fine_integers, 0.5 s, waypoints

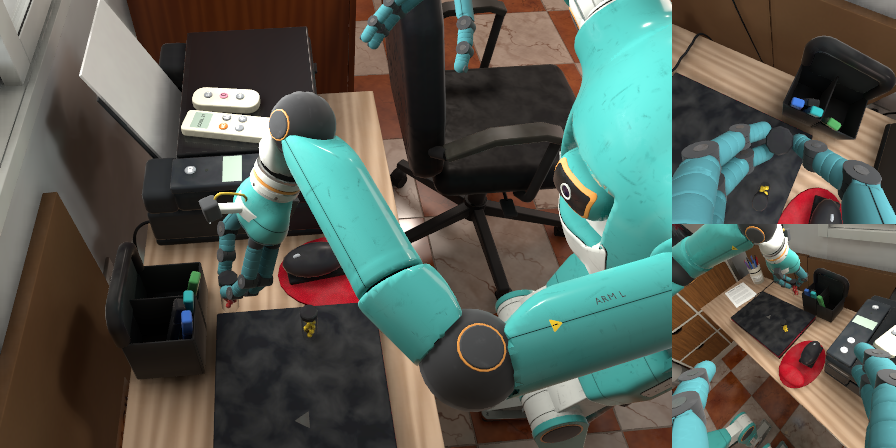R 374 -141 355, 47 62 -62, 69 -70 -17, 126, tips 0 -75 146, 12 74 147, -12 74 147. L 639 102 201, 44 18 -88, 38 -93 0, 16, tips 0 15 146, 12 -20 147, -12 -17 146. Camera 550 596 883, -6 -64 -77, -100 9 0
37351,-14102,35521,-23233,-8498,-10054,12610,0,-7488,14559,1152,7362,14675,-1152,7362,14675,63869,10230,20118,-28984,-5676,-7314,1631,0,1486,14562,1151,-2014,14679,-1151,-1696,14637

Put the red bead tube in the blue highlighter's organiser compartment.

37355,-14086,35516,-23230,-8498,-10048,12610,0,-7487,14560,1151,7361,14675,-1152,7361,14675,70323,9636,19974,-29090,-5352,-7266,187,0,796,14353,1151,-1221,14480,-1151,-1313,14526
